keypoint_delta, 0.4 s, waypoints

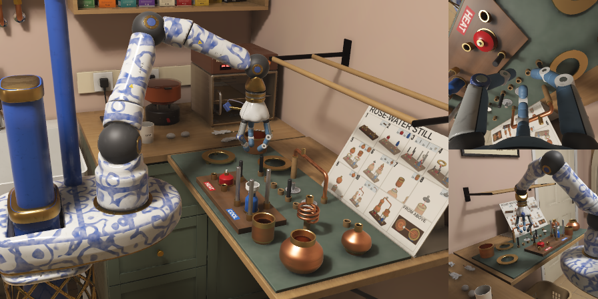R 105 578 1430, 0 100 1, 80 -1 60, 29, tips 0 -23 146, 20 12 146, -20 11 147. Base. Camera 708, 1 38 92, 100 -3 0

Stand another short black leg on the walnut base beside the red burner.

R533523539496499496504499501t500500500i500500500m499500500 B500500500
